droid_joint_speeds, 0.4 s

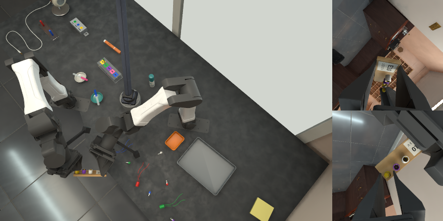R joints 34 0 93 55 100 37, 369 -94 989, 53 15 -83, 4 98 20, 23. L joints 63 3 132 -23 129 -47, 364 -6 938, 88 -36 -30, 42 34 84, 43. Camera 430 252 1896, -35 -6 -93, -18 98 0

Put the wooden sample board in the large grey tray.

[0.40, 0.47, -0.54, 0.55, 0.73, -0.57, 0.75, 0.00, 0.00, 0.00, 0.00, 0.00, 0.00, 0.49]
